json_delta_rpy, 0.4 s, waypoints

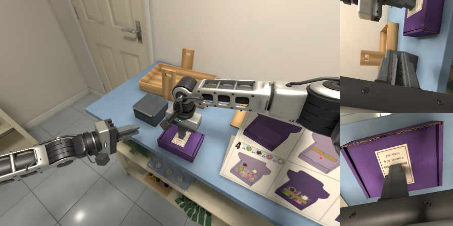R 455 -1 59, 0 0 -100, 39 92 0, 0. L 422 161 114, 65 -71 -26, -17 19 -97, 13. Base. Camera 120 9 512, 70 8 -71, 11 -99 0

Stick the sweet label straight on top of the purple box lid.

{"right": {"position": {"x": -8.1, "y": 3.5, "z": 7.3}, "rotation": {"roll": 0.0, "pitch": 0.1, "yaw": 0.0}}, "left": {"position": {"x": 0.3, "y": -0.5, "z": -0.6}}, "base": {"forward": 0.1, "left": 0.1, "turn_left": 0.0}}
